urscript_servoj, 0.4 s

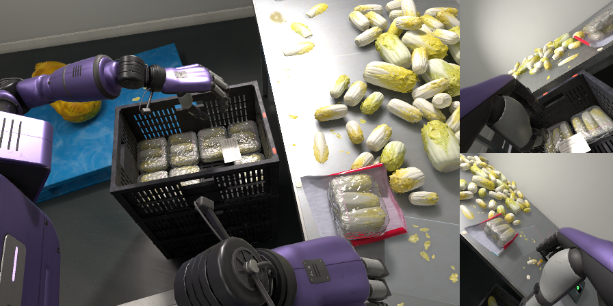R joints 105 27 -80 119 68 -99 88, 661 -66 1114, 0 0 -100, 100 0 0, 168, tips 26 -19 216, 37 182 218, 7 183 219, -22 184 213, -49 181 180. L joints -38 60 41 129 50 -49 24, 591 675 866, 27 0 -96, -96 -2 -27, 50, tips 26 -44 217, 37 -120 220, 7 -120 219, -22 -120 213, -48 -124 191. Torso joints 409. Camera 540 -202 1822, 5 57 -82, 96 -25 -11
servoj([1.8391, 0.4684, -1.3939, 2.0726, 1.1939, -1.7289, 1.5357]) # right
rq_move(0) # right
set_thumb([0.026, -0.019, 0.216]) # right
set_index([0.037, 0.182, 0.218]) # right
set_middle([0.007, 0.183, 0.219]) # right
set_ring([-0.022, 0.184, 0.213]) # right
set_little([-0.049, 0.181, 0.180]) # right
servoj([-0.6628, 1.0385, 0.7092, 2.2506, 0.8787, -0.8604, 0.4158]) # left
rq_move(180) # left
set_thumb([0.026, -0.044, 0.217]) # left
set_index([0.037, -0.120, 0.220]) # left
set_middle([0.007, -0.120, 0.219]) # left
set_ring([-0.022, -0.120, 0.213]) # left
set_little([-0.048, -0.124, 0.191]) # left
set_torso([0.409])

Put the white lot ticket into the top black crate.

servoj([1.8402, 0.4689, -1.3931, 2.0747, 1.1922, -1.7291, 1.5377]) # right
set_thumb([0.026, -0.018, 0.216]) # right
servoj([-0.6709, 1.0653, 0.7980, 2.2719, 0.9583, -0.9311, 0.4060]) # left
set_little([-0.049, -0.125, 0.191]) # left
